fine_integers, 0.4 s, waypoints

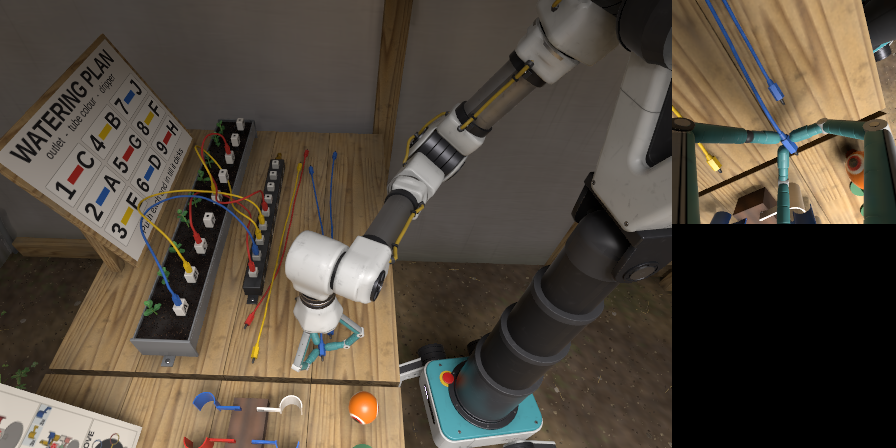R 464 6 15, 1 7 -100, -41 91 6, 13, tips 0 -12 166, 13 7 167, -11 5 167. Base. Camera 473 331 786, -8 -65 -76, -99 11 1
46419,574,1505,-6578,30470,1014,1301,0,-1174,16577,1255,728,16736,-1125,536,16656,0,0,0

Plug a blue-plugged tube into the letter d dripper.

47975,-2386,4754,-8768,28152,-1193,32,0,-605,16302,155,128,16136,-90,112,16202,-1,2,0
